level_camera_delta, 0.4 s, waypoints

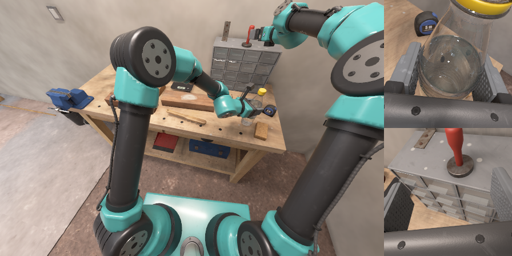R 345 219 760, -21 28 94, 98 3 21, 94. L 312 439 472, 90 28 33, 34 0 -94, 59. Camera 1494, 0 79 61, 100 0 0

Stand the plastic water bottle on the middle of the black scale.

R500500500 L500491500500499500497
